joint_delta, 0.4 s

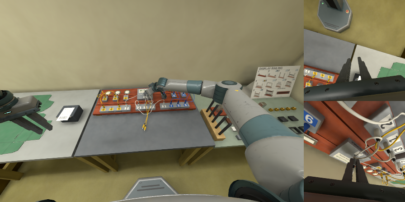R joints 75 24 -95 82 -124 39 -148, 789 -2 92, 52 44 -73, -64 77 0, 10. L joints 101 87 -93 130 -84 96 -112, 394 463 261, 0 0 -100, -42 91 0, 26. Torso joints 757. Base. Camera 135 -4 682, 68 -5 -73, -8 -100 0

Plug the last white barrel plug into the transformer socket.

R489500501492497484497490 B500500500
